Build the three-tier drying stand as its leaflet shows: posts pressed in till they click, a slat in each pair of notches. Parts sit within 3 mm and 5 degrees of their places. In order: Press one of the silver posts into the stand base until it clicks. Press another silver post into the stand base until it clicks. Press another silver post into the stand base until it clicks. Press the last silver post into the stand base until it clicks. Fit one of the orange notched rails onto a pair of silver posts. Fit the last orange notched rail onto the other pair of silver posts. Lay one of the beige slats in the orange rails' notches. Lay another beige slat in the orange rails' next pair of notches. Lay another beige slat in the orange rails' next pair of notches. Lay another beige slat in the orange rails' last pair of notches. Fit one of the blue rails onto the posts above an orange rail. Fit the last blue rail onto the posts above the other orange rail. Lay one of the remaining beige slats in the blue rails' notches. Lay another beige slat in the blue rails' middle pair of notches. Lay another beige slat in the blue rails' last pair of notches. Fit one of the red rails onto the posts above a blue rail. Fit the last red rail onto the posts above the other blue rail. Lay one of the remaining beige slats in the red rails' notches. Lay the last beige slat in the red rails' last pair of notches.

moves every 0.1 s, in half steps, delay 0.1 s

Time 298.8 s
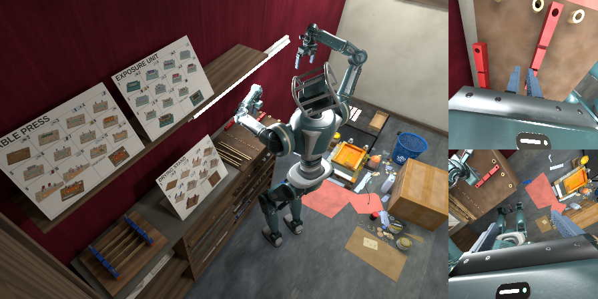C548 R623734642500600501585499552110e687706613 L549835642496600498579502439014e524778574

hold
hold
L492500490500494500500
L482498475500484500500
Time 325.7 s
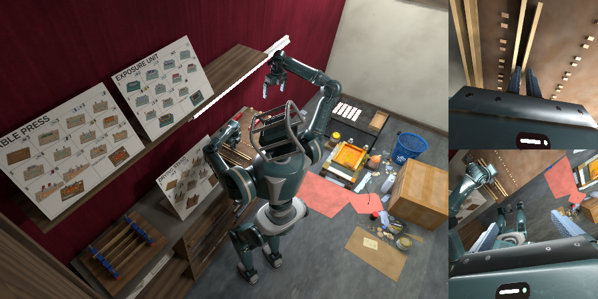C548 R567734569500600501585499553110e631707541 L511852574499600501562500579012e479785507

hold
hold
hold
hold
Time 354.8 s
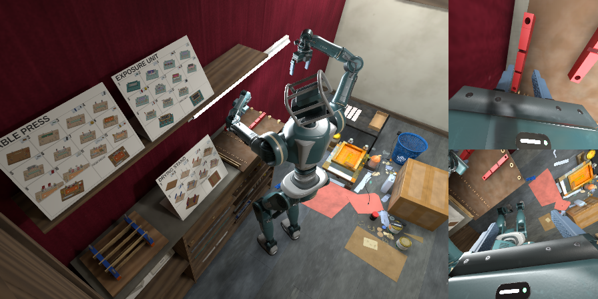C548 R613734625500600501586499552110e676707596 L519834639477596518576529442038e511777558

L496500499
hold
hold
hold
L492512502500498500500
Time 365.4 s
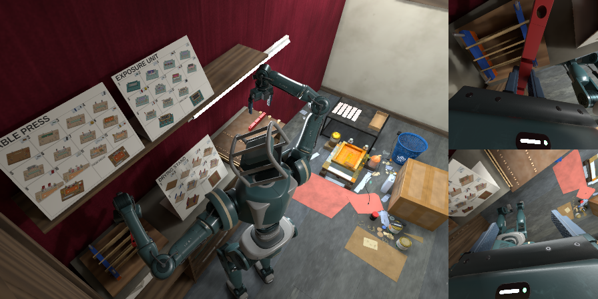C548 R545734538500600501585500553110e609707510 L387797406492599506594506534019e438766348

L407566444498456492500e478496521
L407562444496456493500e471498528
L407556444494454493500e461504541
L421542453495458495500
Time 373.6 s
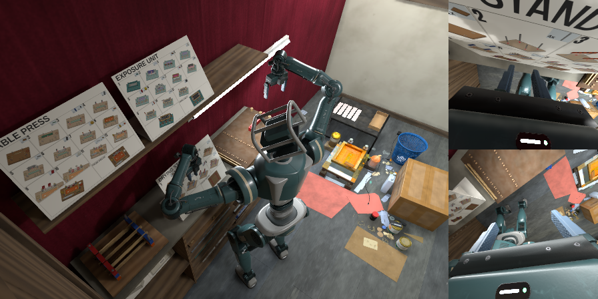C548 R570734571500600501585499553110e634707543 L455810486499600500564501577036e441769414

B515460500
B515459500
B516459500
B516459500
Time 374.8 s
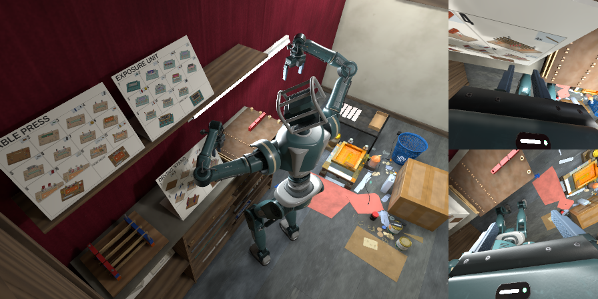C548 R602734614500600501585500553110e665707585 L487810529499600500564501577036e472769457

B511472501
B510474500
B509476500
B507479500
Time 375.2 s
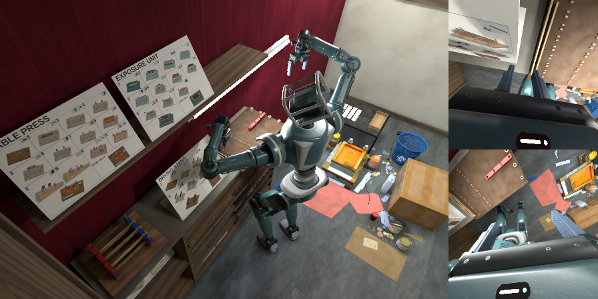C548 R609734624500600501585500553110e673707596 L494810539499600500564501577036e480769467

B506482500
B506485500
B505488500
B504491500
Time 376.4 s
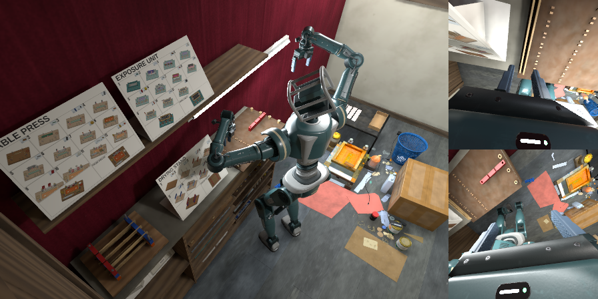C548 R616734633500600501585500553110e680707605 L501810548499600500564501577036e487769476

L534504554500528500500
L546508574500538500500
L556516593500544500500
L564524603500548500500
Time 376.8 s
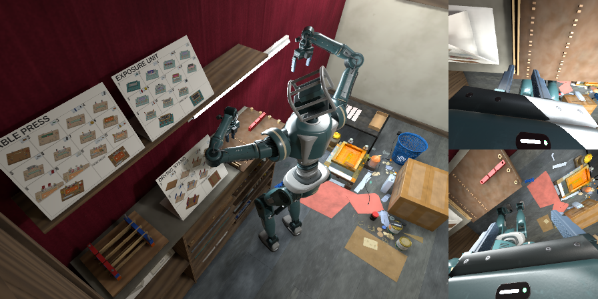C548 R616734633500600501585499553110e680707605 L508811559499600500577501564036e484770490

L568534609500550498500
L570540610500550498500e519520633
L570540610502552500500e530516626
L568534609502554500500e539512619
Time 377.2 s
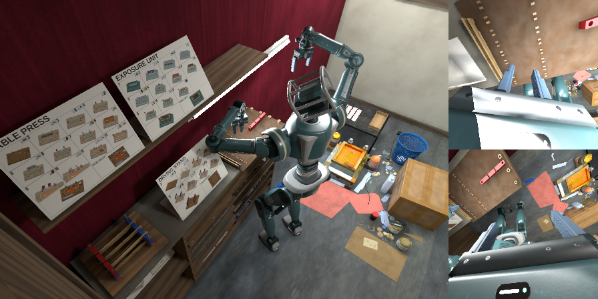C548 R616734633500600501585499553110e680707605 L521818581500600499594501533036e485775518

L568530610502556500500
L570528612502556500500
L570528612502554500500
L570528612502554500500
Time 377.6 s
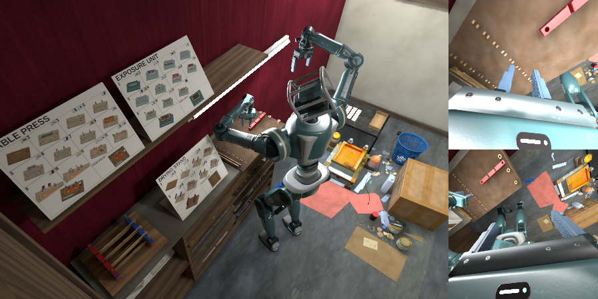C548 R616734633500600501585499553110e680707605 L536825604499600499600501494036e495778543

L570530612502554498500
L566528609502552498500
L556524593502548500500
L544520575502542500500
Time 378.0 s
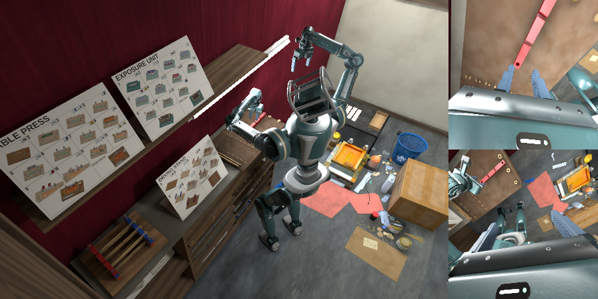C548 R616734633500600501585499553110e680707605 L551831628500600499590499456036e514779563

L529516551502526500500
L517512533
L505506515502502500500
L499502506
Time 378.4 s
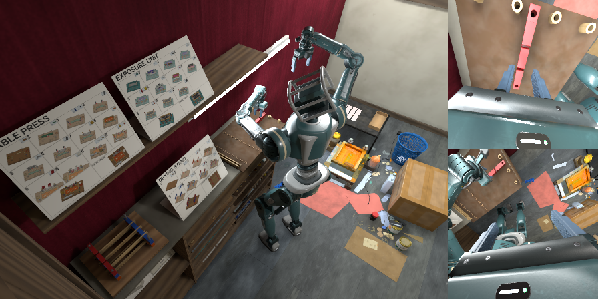C548 R616734633500600501585499553110e680707605 L558835639500600499579499439036e527779572

hold
hold
hold
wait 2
L500514502
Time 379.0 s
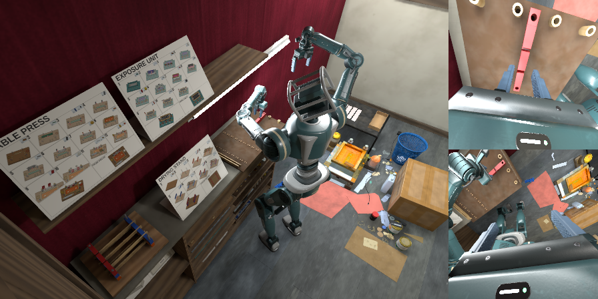C548 R616734633500600501585499553110e680707605 L558835640500600500579500439036e528779572

L500530502498500498500
L500548502497500496500
L500558502497498496500
L500556502
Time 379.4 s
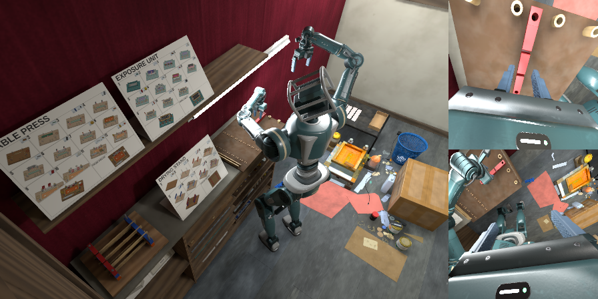C548 R616734633500600501585499553110e680707605 L558841640501600498579498439036e529781572

L502546500
L502532500
L500520500
L500510500
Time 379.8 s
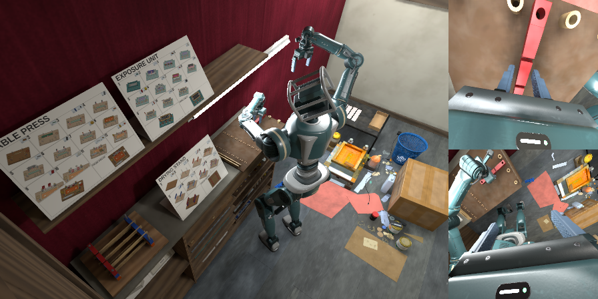C548 R616734633500600501585499553110e680707605 L558850640502600498580497439036e531786572

hold
hold
L500500500500500500464
hold
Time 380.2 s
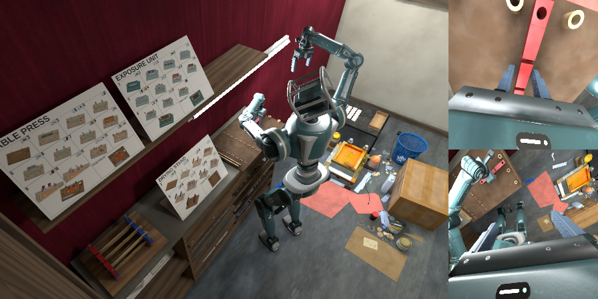C548 R616734633500600501585499553110e680707605 L558852640502600498580497439036e532787572

hold
hold
hold
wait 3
L500484500
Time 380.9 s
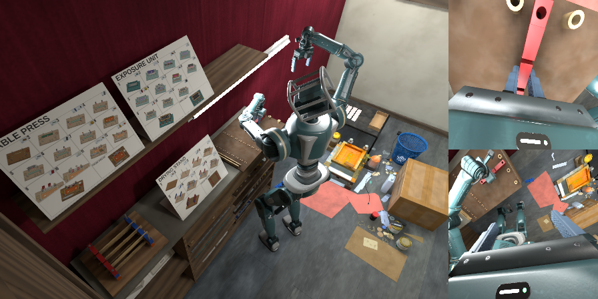C548 R616734633500600501585499553110e680707605 L558852640502600498580497439019e532787572

L500466498
L493448487
L488440470
L476440446500492500500
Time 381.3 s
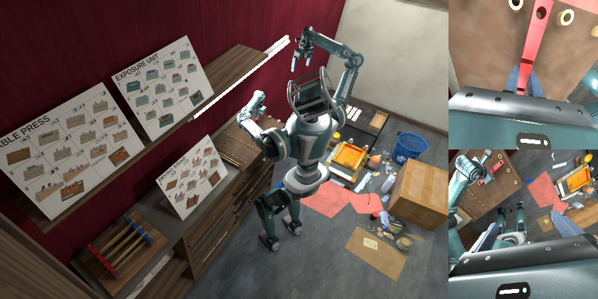C548 R616734633500600501585500553110e680707605 L558844639502600498580497439019e529784571

L465444421500484500500
L456448399498480500500
L452450387498480500500
L449452382498480500500
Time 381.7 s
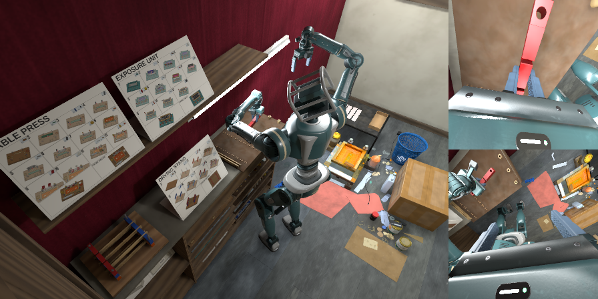C548 R616734633500600501585500553110e680707605 L550832621502600499586498449019e511780561

L448452380498480500500
L448452378498480500500
L448452378498480500500
L448450378496480501500
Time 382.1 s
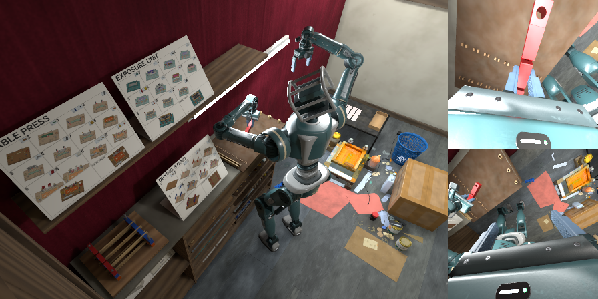C548 R616734633500600500585500553110e680707605 L540822596502600500592498461019e494777541

L448450380496480501500
L449452382498480500500
L451454384498480500500
L455456393498482500500
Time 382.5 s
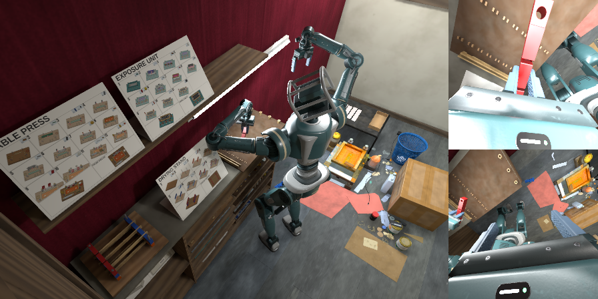C548 R616734633500600500585500553110e680707605 L529812571502600499597498475019e484772517

L463462410498484500500
L472474434498488500500
L483484459
L492492481498498498500
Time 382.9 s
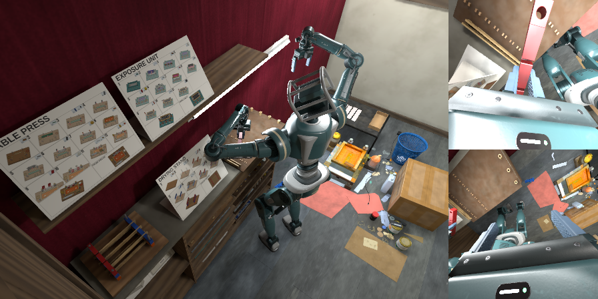C548 R616734633500600501585500553110e680707605 L522805554501600499599499485019e483769494

hold
hold
hold
hold
B499502500
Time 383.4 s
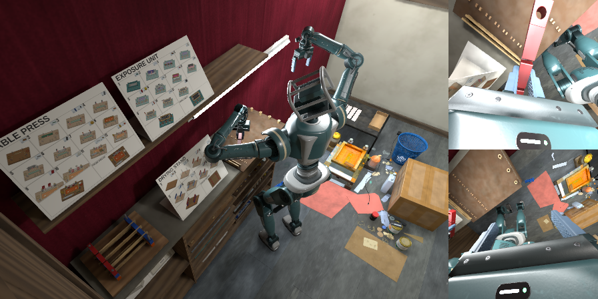C548 R616734633500600501585499553110e680707605 L522804553502600498599498486019e483768491

B498506500
B496510500
B495513500
B494517500
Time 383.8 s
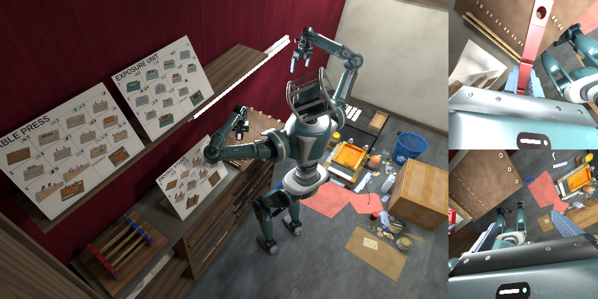C548 R614734631500600501585500553110e678707603 L520804550502600498599498486019e482768490

B492521500
B491524501
B490527501
B489530501
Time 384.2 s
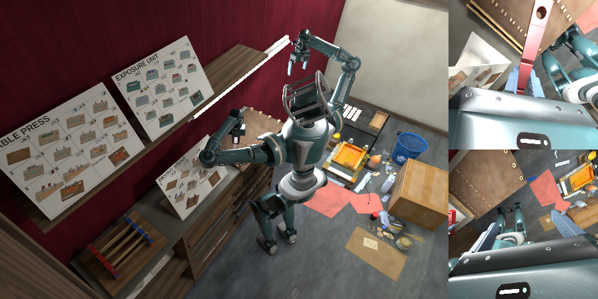C548 R608734623500600501585500553110e673707596 L514804542502600498599498486019e477768482

B487532500
B486534500
B486536500
B486538501
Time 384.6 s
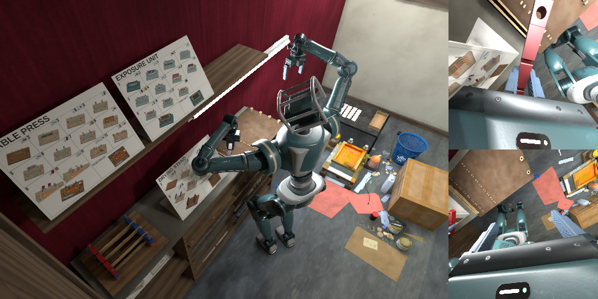C548 R600734611500600501585500553110e665707585 L505804530502600498599498486019e468768471

B485539501
B485540501
B485540500
B485540500
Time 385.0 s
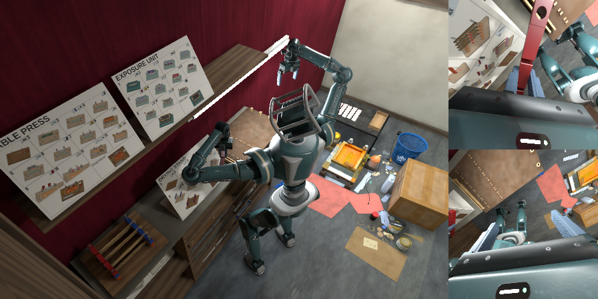C548 R589734597500600501585500553110e654707571 L495804516502600498599498486019e458768456

B485539500
B485538501
B486537501
B487535501
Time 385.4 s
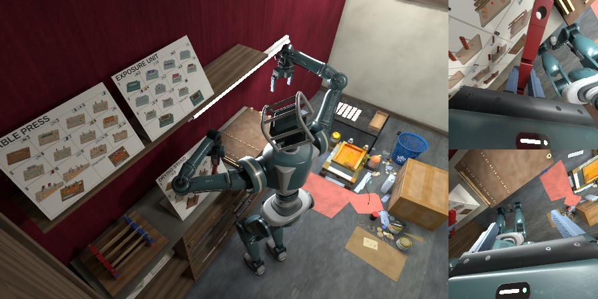C548 R578734583500600501585499553110e643707557 L484804501502600498599498486019e447768442

B488533500
B488531500
B489528500
B490525501
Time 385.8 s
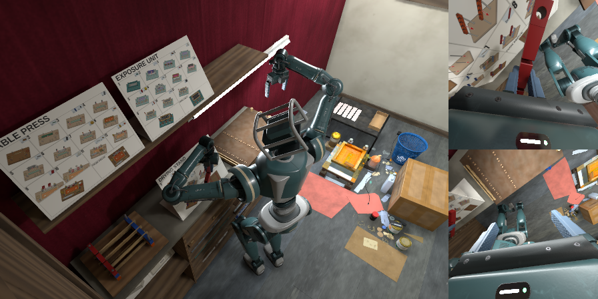C548 R569734571500600501585499553110e634707545 L475804490502600498599498486019e438768430

B492522501
B493519500
B494515500
B496511500
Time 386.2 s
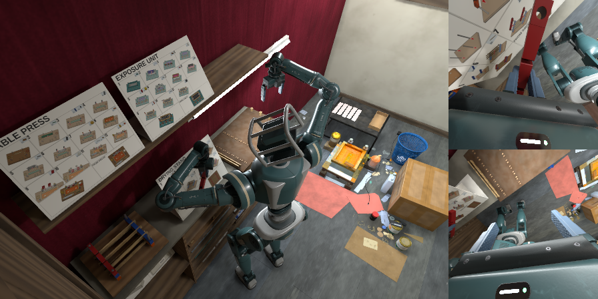C548 R563734563500600501584499554110e628707536 L470804482502600498599498486019e432768421

B498507500
hold
hold
hold
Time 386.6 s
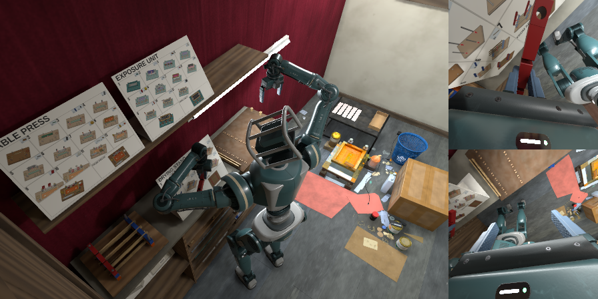C548 R562734561500600501584499554110e626707534 L468804480502600498599498486019e430768418

hold
hold
L489500488
L478500472
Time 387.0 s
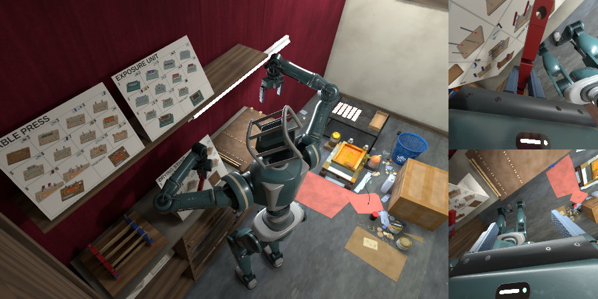C548 R562734561500600501584499554110e626707534 L468804480502600498599498486019e430768419

L462500451
L447498431
L434498413
L423500401
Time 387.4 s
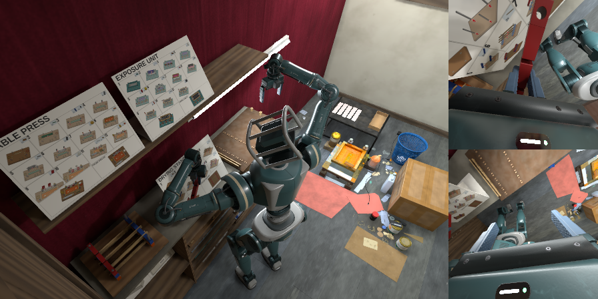C548 R562734561500600501584500554110e626707534 L459804468502600499599498486019e434768403

L418500396
L418498396e583492394
L420498398
L418500398
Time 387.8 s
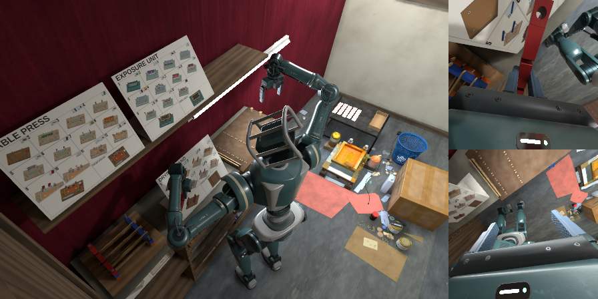C548 R562734561500600501584500554110e626707534 L442804446502600499599498486019e450765377

L416502396
L417500400e552478465
L412500407498494500500e533482479
L409500420500486500500e507492496
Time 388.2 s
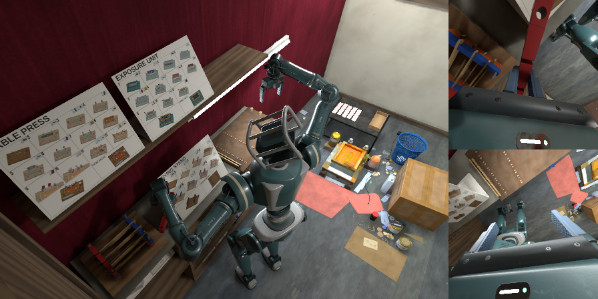C548 R562734561500600501584500553110e626707534 L424804424502600499599498487019e464763365

L416502449500470500500
L429504480498454502500
L438506508498444502500
L446510525498442502500
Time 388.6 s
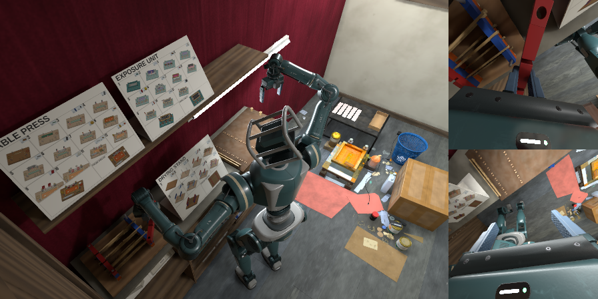C548 R562734561500600501584499554110e626707534 L408805415502600499599498512019e463761366

L447520533498444502500
L449528533500444502500
L451534530500444502500
L455536527500446502500
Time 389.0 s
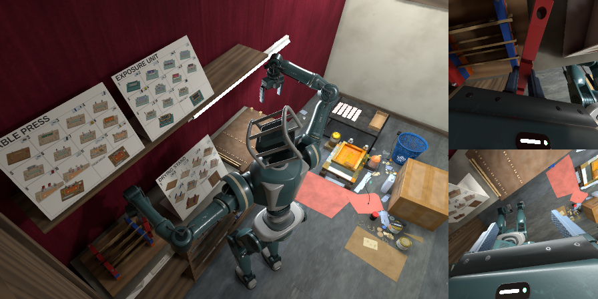C548 R562734561500600501584499554110e626707534 L397809421502600499586499552019e455762373

L464532522500452502500
L473526516500460502500
L480522512500476502500
L485522509
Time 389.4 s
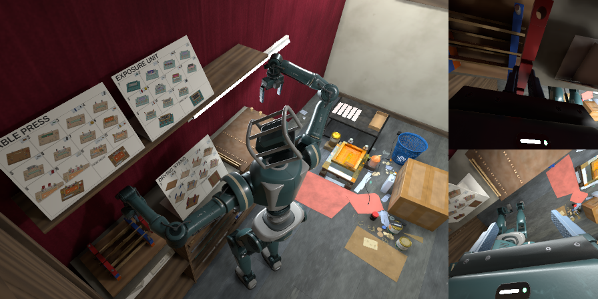C548 R562734561500600501584499554110e626707534 L390816425501600500565500576019e449763379

L491514506
hold
hold
hold
hold
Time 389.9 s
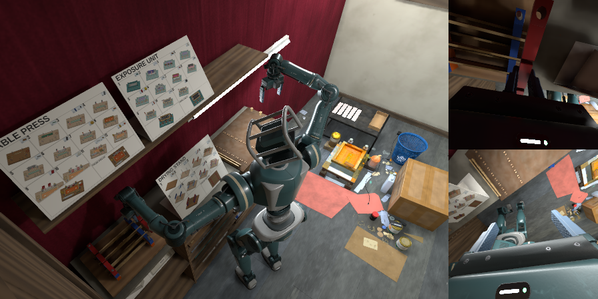C548 R562734561500600501584499554110e626707534 L388818426500600500564500577019e447764380

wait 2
L492502489
L484504479498500502500
L480506473
L483508475
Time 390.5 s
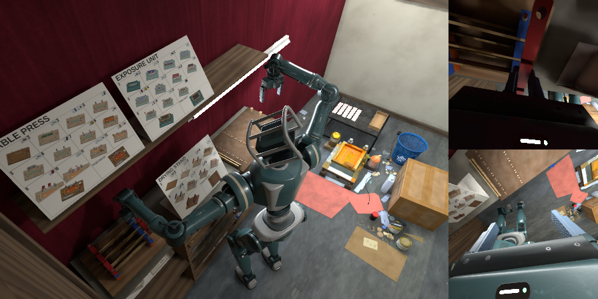C548 R562734561500600501584499554110e626707534 L386819423500600499564501577019e447764380

L489512484
L495516493
L500520498
L500526500
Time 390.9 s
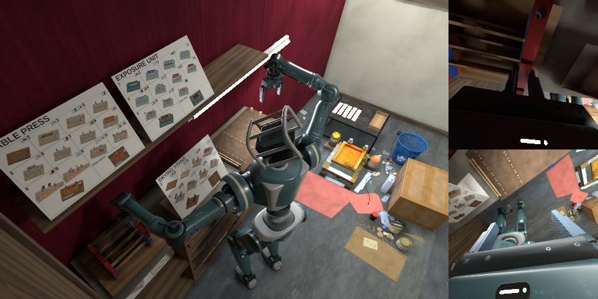C548 R562734561500600501584499554110e626707534 L384822420499600499564501577019e447764380

L500534500
L500540500e495508503
L500534500e496508503
L498524502e496506503
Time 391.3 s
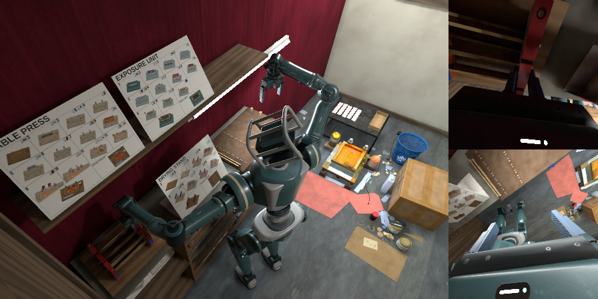C548 R562734561500600501584499554110e626707534 L384829420500600499564501577019e447764381

hold
L500504500
hold
hold
L500502500500500500514
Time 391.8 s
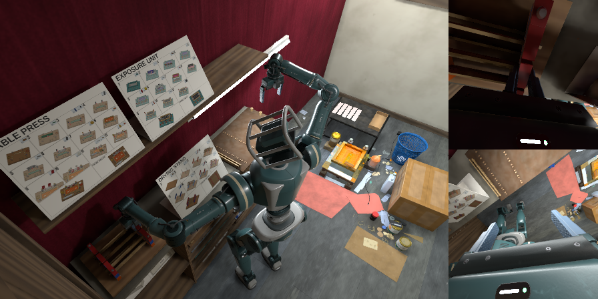C548 R562734561500600501584500554110e626707534 L384831420499600499564501577019e447765381

hold
L500500500
hold
hold
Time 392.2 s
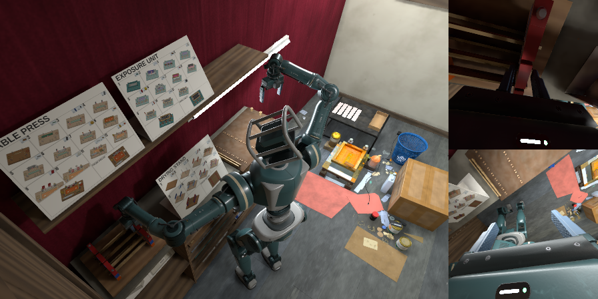C548 R562734561500600501584499554110e626707534 L384831420500600499564501577033e447765381

hold
L500482498
L502464500
L509440502
L517430505500502500492
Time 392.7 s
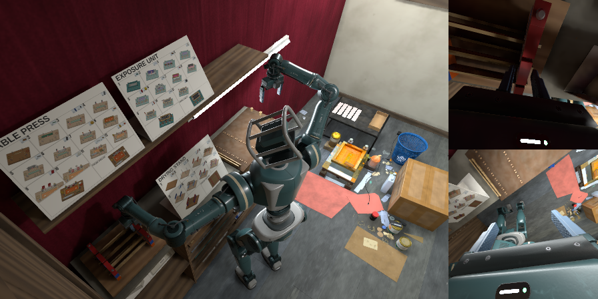C548 R562734561500600501584499554110e626707534 L384828420499600499564501577033e447765380

L534446507500520500500
L551474510500538500487
L571496516500552498500
L584506520500556498496
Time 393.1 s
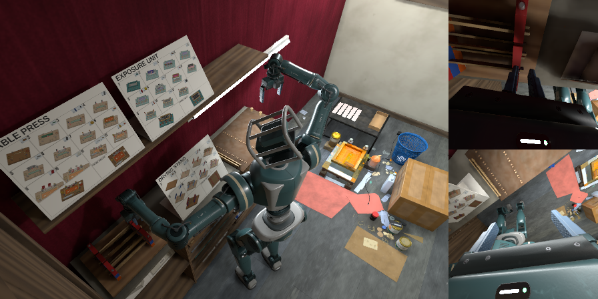C548 R562734561500600501584499554110e626707534 L391817422499600499574502568016e451763376

L592508522500558498500e535496469
L593504524500558498500
L596498530500560498500
L597496538502560498500
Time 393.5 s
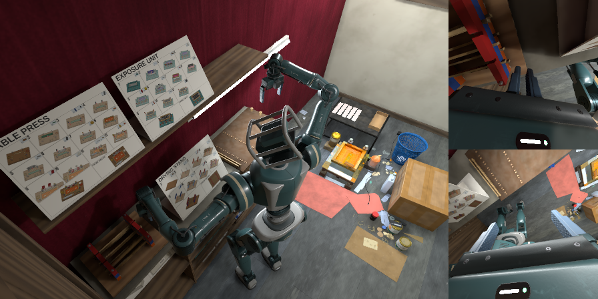C548 R562734561500600501584499554110e626707534 L409818426499600499595501532012e458761370

L599494558502558498500
L599496578500558498500e475514517
L595498595500556498500
L590500604500552498500
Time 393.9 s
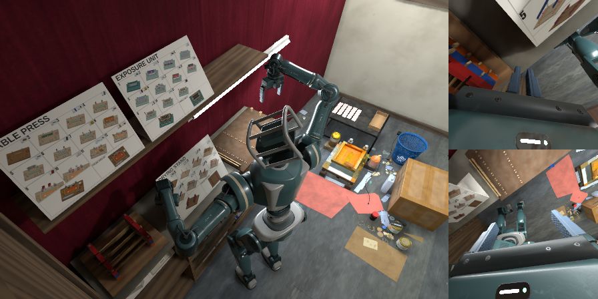C548 R562734561500600501584499554110e626707534 L430817438499600499599501490012e459761369

L587500609500548498500
L587500609500548498500
L585500609502546500500
L586500611502546500500
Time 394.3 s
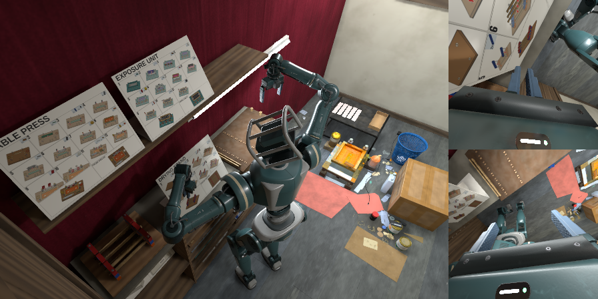C548 R562734561500600501584499554110e626707534 L449817461499600499589500454012e442766387

L585500609502546498500
L586500611500546498500e463526671
L585500609500546500500e483516671
L585500609502546500500
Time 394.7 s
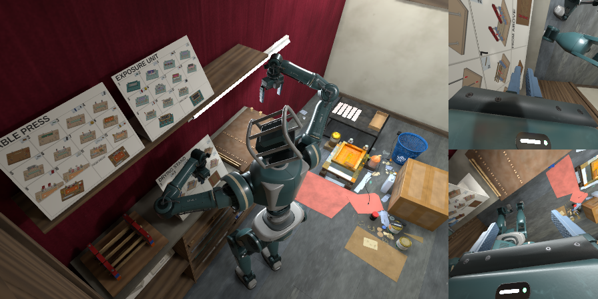C548 R562734561500600501584499554110e626707534 L467817484500600499568499427012e430774421

L585500609502548498500
L585500607502548498500
L582500602502552500500e544490630
L575500597502556500500e549472613
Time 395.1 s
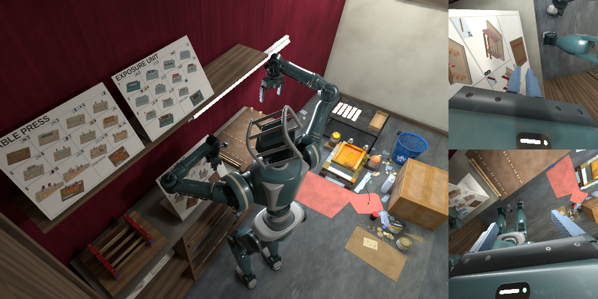C548 R562734561500600501584499554110e626707534 L485817507500600499540499408012e434776455

L565500591502558500500e552478596
L554500587500560498500e551490580
L540504588500560498500
L526510589502558498500
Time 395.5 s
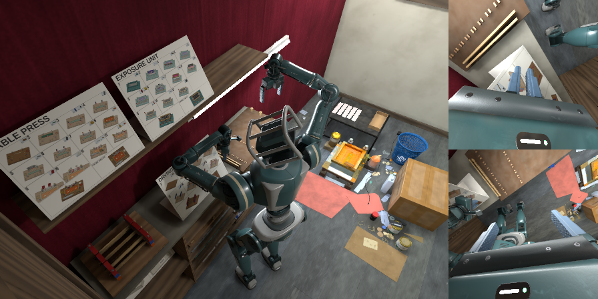C548 R562734561500600501584499553110e626707534 L499817526500600499499499400012e445772476

L513528587502560498500
L506548580502558498500
L501558567502552500500
L500556553502544500500
